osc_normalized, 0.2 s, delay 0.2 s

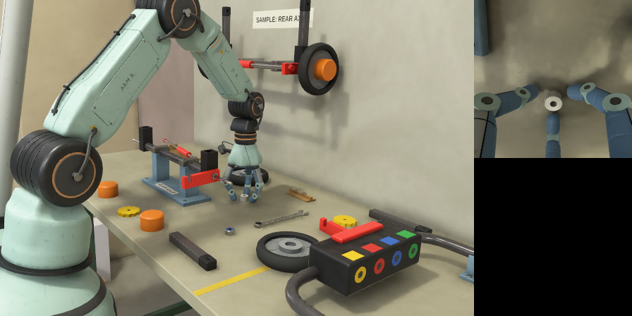R 479 117 16, 1 0 -100, 94 -35 1, 41, tips 0 -29 146, 25 14 146, -25 14 147. Base. Camera -231 -784 422, 58 77 -25, 80 -60 2

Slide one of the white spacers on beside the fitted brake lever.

[0.000, 0.000, 0.000, 0.000, 0.000, 0.000, 0.54, 0.000, 0.013, 0.000, -0.013, -0.006, 0.000, 0.013, -0.006, -0.001, 0.000, 0.000, 0.000]
